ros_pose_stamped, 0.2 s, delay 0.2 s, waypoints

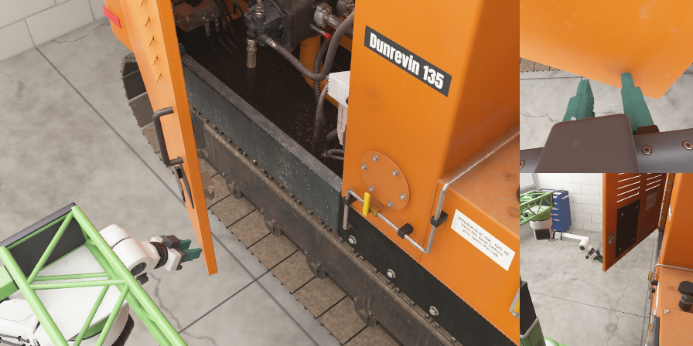R 623 -353 1029, 11 -78 -62, -99 -14 0, 33. Camera -338 77 2418, 56 -39 -73, -62 -78 -5
pose: {position: {x: 0.6231, y: -0.3534, z: 1.0292}, orientation: {x: 0.679, y: -0.590, z: 0.329, w: 0.289}}
gripper: {position: 0.0330}

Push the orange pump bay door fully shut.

pose: {position: {x: 0.6111, y: -0.3896, z: 1.0286}, orientation: {x: 0.681, y: -0.588, z: 0.328, w: 0.288}}
gripper: {position: 0.0329}
